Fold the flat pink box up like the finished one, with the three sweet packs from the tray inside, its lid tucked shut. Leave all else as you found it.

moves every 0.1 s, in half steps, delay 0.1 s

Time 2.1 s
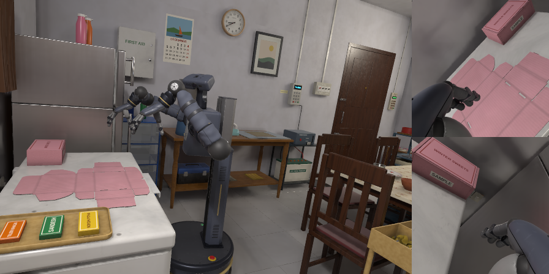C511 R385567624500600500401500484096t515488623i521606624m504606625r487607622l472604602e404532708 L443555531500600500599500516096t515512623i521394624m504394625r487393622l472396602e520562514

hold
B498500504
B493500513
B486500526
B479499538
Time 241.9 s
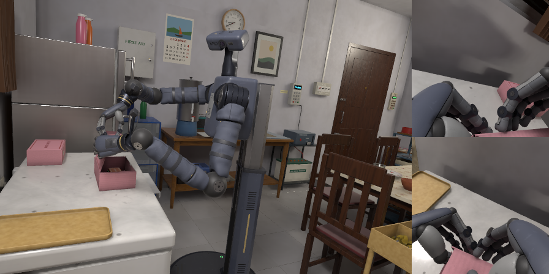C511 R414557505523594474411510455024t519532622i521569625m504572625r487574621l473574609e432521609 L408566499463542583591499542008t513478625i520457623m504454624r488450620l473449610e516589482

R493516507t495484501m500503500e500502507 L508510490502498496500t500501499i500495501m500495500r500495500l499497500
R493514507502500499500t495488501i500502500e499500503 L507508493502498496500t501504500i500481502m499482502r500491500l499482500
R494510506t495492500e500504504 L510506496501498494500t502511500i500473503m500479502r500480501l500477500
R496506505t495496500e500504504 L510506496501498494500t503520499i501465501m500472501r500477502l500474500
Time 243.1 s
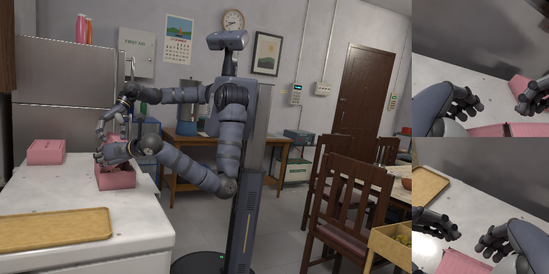C511 R414559507526594475411513456048t514514624i521577625m504576625r487577621l473578609e432521610 L418571491462542583589492545070t516500624i521415625m504415625r487415622l473413609e526589480

R496512500 L513506449492502495500t499494500
R496512500t498507500 L499512442491502494500t500493500
R494514502499500503500 L472518437489504490500t500495500e465480456
R494514502t499505500 L447524434487506487500e439474451
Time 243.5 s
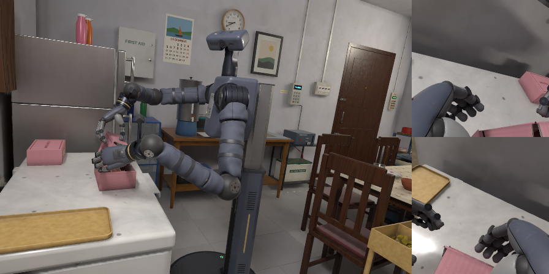C511 R414561507525594475411512455044t514517624i521577625m504576625r487577621l473578609e432522611 L420573479466548580589490544063t515493624i521415625m504415625r487415622l473413609e528586472

R494514502 L431530447485510484500
R493512500 L427536466478514481500
R496510500 L429538493476516480500
Rt499503500 L435538513476516480500
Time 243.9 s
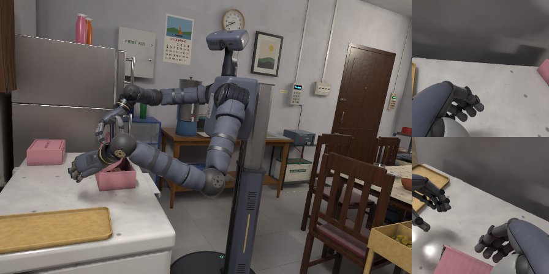C511 R413562507525594475411512455043t515519624i521577625m504576625r487577621l473578609e432523611 L406581469481562576591484537061t515491624i521415625m504415625r487415622l473413609e512579462

Rt499502500 L436540526473516479500
R496504500 L439540534474516481500
Rt499501499 L448536549482512486500
L459530563489508490500
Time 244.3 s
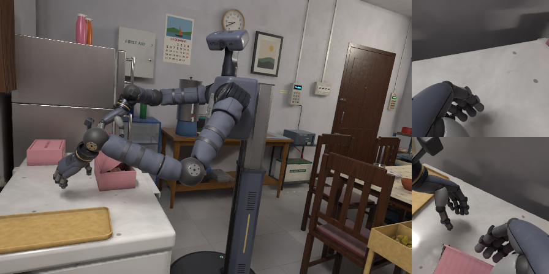C511 R413563507525594475411512455042t515519624i521577625m504576625r487577621l473578609e432523611 L393590475500577564593476529061t515491624i521415625m504415625r487415622l473413609e494571460

Rt499501500 L469526571
Rt499500500 L478522573498500501500
L496516561
L510510546
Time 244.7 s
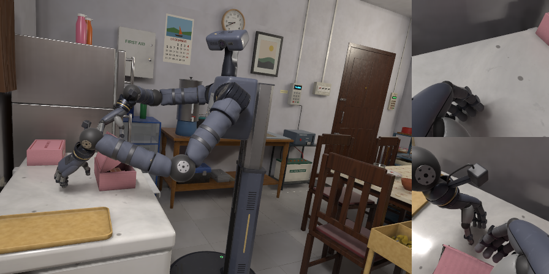C511 R413563507525594475411512455043t515518624i521577625m504576625r487577621l473578609e432523611 L387595490504579561593474527061t515491624i521415625m504415625r487415622l473413609e486571468

L512506526
Rt498501500
hold
hold
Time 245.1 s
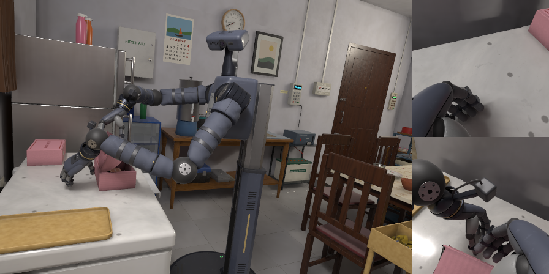C511 R413563507525594475411512455044t515517624i521577625m504576625r487577621l473578609e432523611 L389596495504579561593475527061t515491624i521415625m504415625r487415622l473413609e488574470

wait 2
Rt498501501 L502498499
hold
L502500499
hold
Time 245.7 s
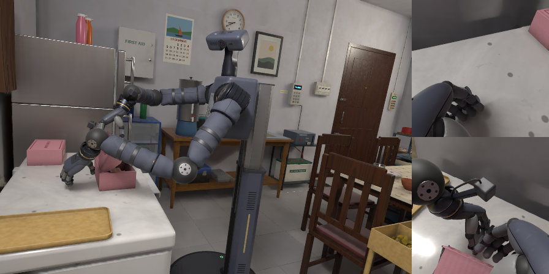C511 R413563507525594475411512455045t515517625i521577625m504576625r487577621l473578609e432523611 L389596495504579561593474527061t515491624i521415625m504415625r487415622l473413609e488574470

L500500500
R497504499499502503500t499502499i500497500m500498500r500498500l500498500
R502510503497502507500t500506499i500498500m500499500r500494500l500495500 L507500503
R510516508496500512500t501510499i500497500m500499500 L514502508
R514524510491500520500t500509499 L513502506
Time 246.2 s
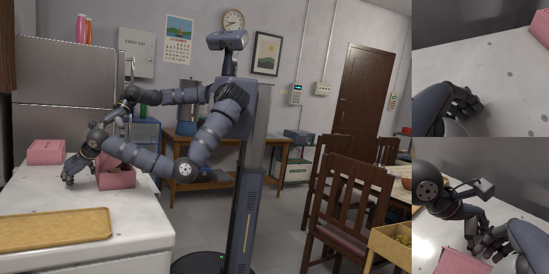C511 R414563507523594474411509456042t515517625i521575625m504575625r487575621l473576609e432524612 L390596495504579561593474527061t515491624i521415625m504415625r487415622l473413609e488574470

R516530511488500526500t500506499
R522534512486500530500t499498500m500498500r500502500l499502500
R522536512484500531500t498497500
R519536512484500534500t498497500r500503501
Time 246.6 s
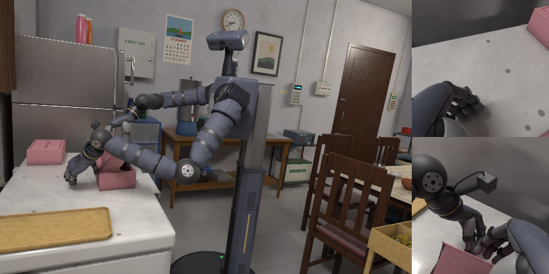C511 R418567510506594466411489456037t517522624i521573625m504575625r487572621l473574609e433530618 L392596496503579561593475527061t515491624i521415625m504415625r487415622l473413609e490575470

R521536511484500534500t497499500r500501500l500501500e520554528 L498500501
R521536511484500534500t498499500m500501500r500499500l500499500
R518536510484500534500t499505500i500498500m500499500r500493500l500494500
R515534509484500534500t500509499i500496499r500496500
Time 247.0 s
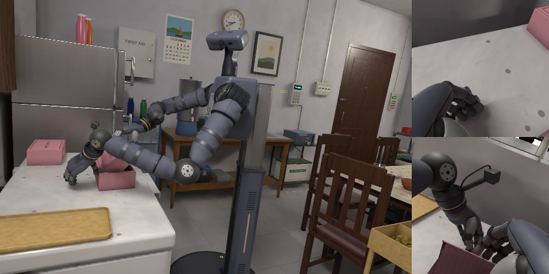C511 R422574512483587454417462458041t516517624i521573625m504574625r487575622l472576609e437541624 L392596496504579561593474527060t515491624i521415625m504415625r487415622l473413609e490575470

R513534509485500533500r500499500 Lt500501500
R513530509486500530500r500498499l500499500e534552516
R513526509487500527500m500498499e530544514
R509516506490500518500t499507499e521528508 Lt500502500
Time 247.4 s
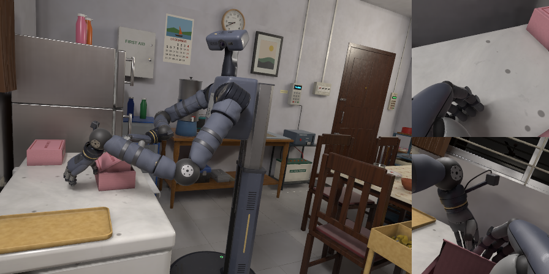C511 R425580513464575445429439464038t516519624i521571625m504574625r487574622l472570609e445554629 L392596496504579561593474527060t515490624i521415625m504415625r487415622l473413609e490575470

R504508502i499497500m500497499 L500500500
Lt500501500
Lt500500499
Rt499505500i500498500m500498500r501498500 Lt499500500
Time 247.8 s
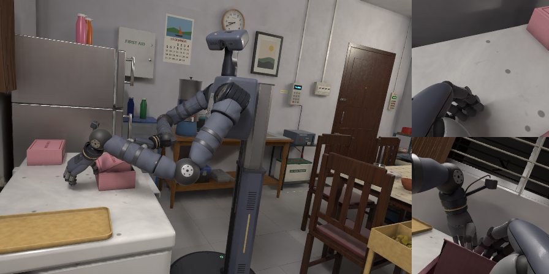C511 R426581514458570442434432466037t516520624i521571625m504573625r487574622l472571609e447557630 L392596496504579561593474527061t515491624i521415625m504415625r487415622l473413609e490575470

R505504504508502495500t500502500i500499500m500499500r500499500 Lt499500500
R511508507520504487500t500499500i500501500m500501500r500501500l500501500 Lt500500501
R514508508525504484500t500499500i500502500m500502500r500502500l500502500
R516508507528504485500t500498500i500502500m500502500r500502500l500504500
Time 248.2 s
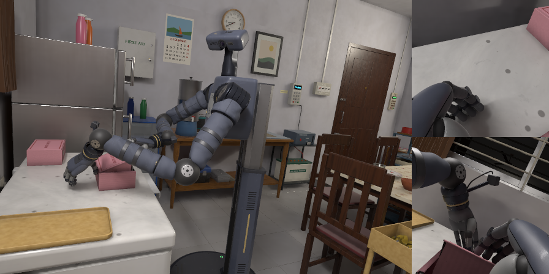C511 R428582515461576447431438463040t516518624i521572625m504574625r487575622l472571609e446556629 L392596496504579561593474527061t515491624i521415625m504415625r487415622l473413609e490575470

R513510509530500484500l500503500e477470479
R506510510530498484500e475462483 Lt500500499
R502508511530498484500t500500499m500498499
R502508511531496485500
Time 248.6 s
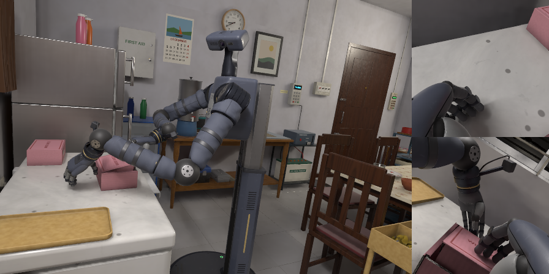C511 R430585517470589466424456451045t516517624i521574625m504578626r487577622l472574609e441550625 L392596496504579561593474527061t515491625i521415625m504415625r487415622l473413609e490575470

R501508509530494484500i500500499
R499508506527494483500m500498499
R500510504520496487500t500500501m500498500
R501512502511498491500i500498500m500499500
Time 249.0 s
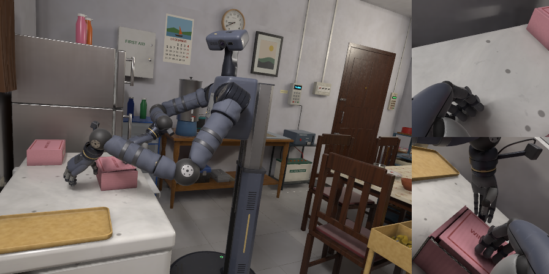C511 R431587520482597486423477441044t516517623i521575625m504577624r487577622l472574609e438542621 L392596496504579561593474527061t515491624i521415625m504415625r487415622l473413609e490575470

hold
R500502500
Ri500498500
R500502500
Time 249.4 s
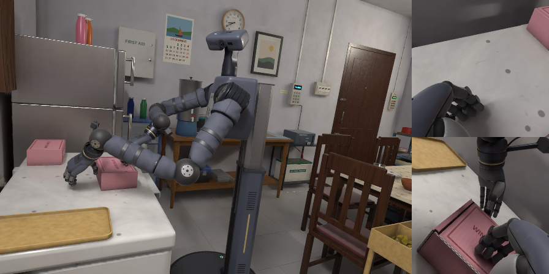C511 R431588520486599490422483439043t516517624i521575625m504576624r487577622l472574609e437542619 L392596496504579561593474527061t515491624i521415625m504415625r487415622l473413609e490575470

R500500500i500498500
R502484503e494486502 L495488489
R504462507500498500500e490474506 L491474475500498500500
R497448514500496500500t499499500i500502501m500501501r500501500l500506500e489466516 L500462462497498499500
R485448526502494499500i500504501 L515456455494500502500
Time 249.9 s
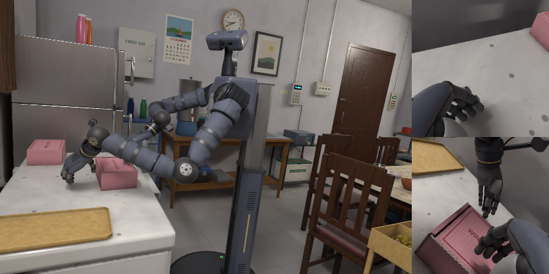C511 R431583522486599490423483438042t516517624i521573625m504576624r487577622l472574609e436539620 L391593492503579561592474528061t515491624i521415625m504415625r487415622l473413609e489574469

R466460547502494499500i500503500l500504500 L531450452492500503500
R448474564502494499500 L545452451490500504500
R440480571501494497500 L547450451489502505500
R438482570501494497500e513466584 L547450451488504503500
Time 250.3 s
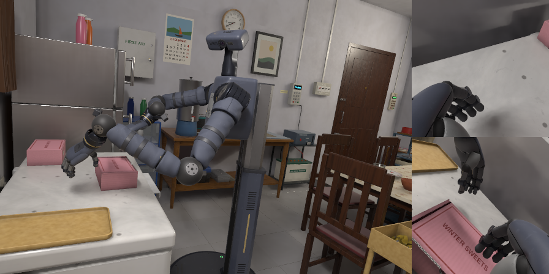C511 R423575533488599491426485435045t515517624i521576625m504577625r487577622l472580609e435532632 L398582481501583556593479530061t515491624i521415625m504415625r487415622l473413609e493571461

R438484570502494499500e516466575 L549450450489502502500
R438484570502494499500e519466568 L551452449489502502500
R438482570502494499500 L549452450490502504500
R439484569502494499500 L547452451490502504500
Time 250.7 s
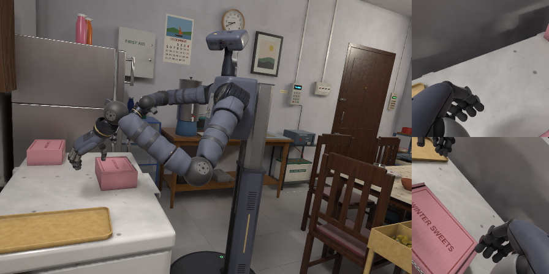C511 R409572548489599491429486431045t515517624i521577625m504577625r487577622l472580609e439524649 L409571470500588548594484530061t515491624i521415625m504415625r487415622l473413609e500567452

R460488546 L532468468492502503500
R485496517 L510488489497502499500
R496500500500500500500
L499502498
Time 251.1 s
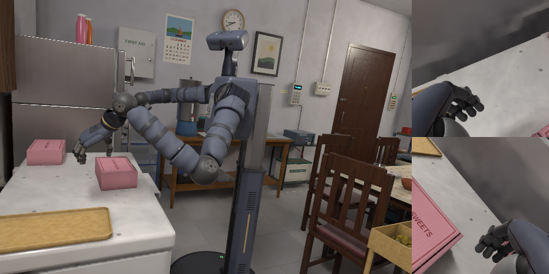C511 R402569556490599491430487429045t515517624i521577625m504577625r487577622l472580609e442521656 L414565464499590544595486530061t515491624i521415625m504415625r487415622l473413609e504564447

hold
hold
hold
hold
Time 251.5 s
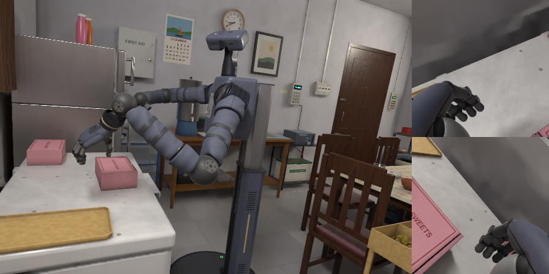C511 R402569556490599491430487429045t515517624i521577625m504577625r487577622l472580609e442521656 L414566464499590545594486530061t515491624i521415625m504415625r487415622l473413609e504564447

hold
hold
hold
hold
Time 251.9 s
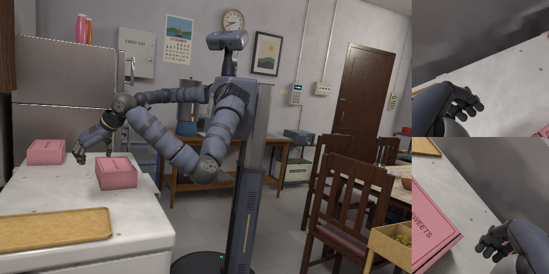C511 R401570556490599491430487429045t515517624i521577625m504577625r487577622l472580609e442521656 L414566464499589545594486530061t515491624i521415625m504415625r487415622l473413609e504564447

hold
hold
hold
hold
